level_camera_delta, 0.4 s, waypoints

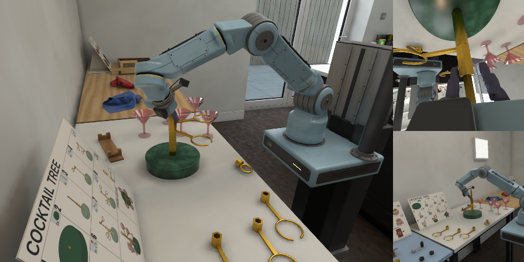R -63 336 795, 31 83 47, -84 0 55, 36. Camera 524, 1 43 90, 100 -3 0

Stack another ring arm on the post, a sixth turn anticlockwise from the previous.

R520477462500503500500
